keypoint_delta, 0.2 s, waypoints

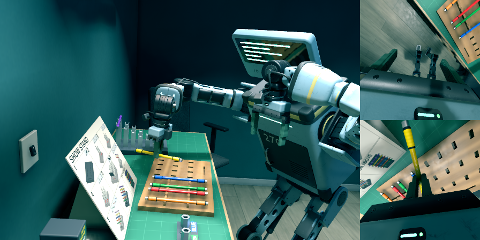R -59 482 1206, -7 100 3, 42 1 91, 9. L 302 311 993, 0 100 0, -52 0 85, 110. Base. Camera 601, 2 27 96, 100 -6 0

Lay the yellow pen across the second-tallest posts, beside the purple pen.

R469484540504500513501500494 L500500500 B500500500
